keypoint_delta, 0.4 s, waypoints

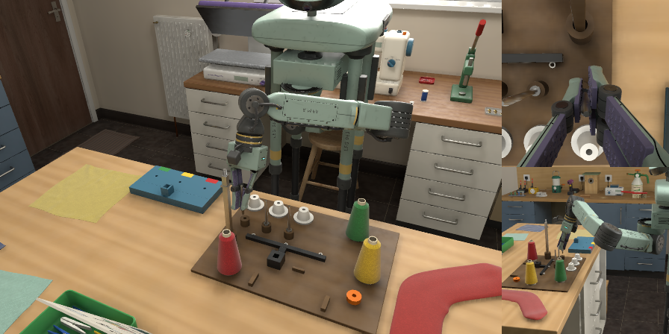R -45 595 789, -15 94 -31, -90 0 44, 5. Base. Camera 1576, -2 53 85, 100 3 0

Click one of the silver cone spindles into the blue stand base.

R390483587472501517489501523 B500500500
